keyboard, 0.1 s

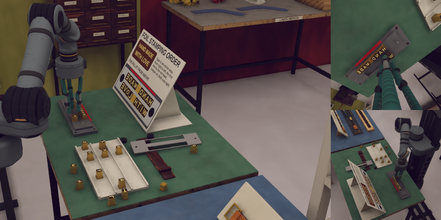R -334 797 1513, 0 100 -1, 40 -1 -92, 26. Base. Camera 853, 1 47 88, 100 -2 0

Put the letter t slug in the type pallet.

> d8 s15 e3
